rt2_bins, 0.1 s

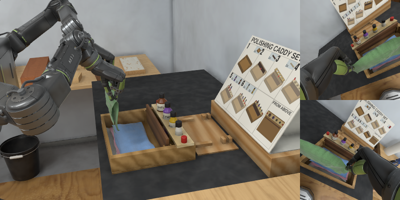R 448 -163 210, -1 10 -99, 100 2 0, 0, tips 15 38 126, 17 51 126, 7 45 63, -10 43 56, -22 42 51. L 441 40 211, -1 -6 -100, -100 -3 1, 0, tips 15 -39 125, 16 -53 126, 6 -45 63, -10 -43 56, -22 -42 51. Base. Camera 371 -1125 591, 19 90 -39, 97 -22 -5

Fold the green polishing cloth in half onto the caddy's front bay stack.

0 127 121 127 127 128 128 255 128 128 128 128 128 128 128 128 128 128 128 128 128 128 128 127 121 127 128 128 128 255 128 128 128 128 128 128 128 128 128 128 128 128 128 128 128 128 128 128
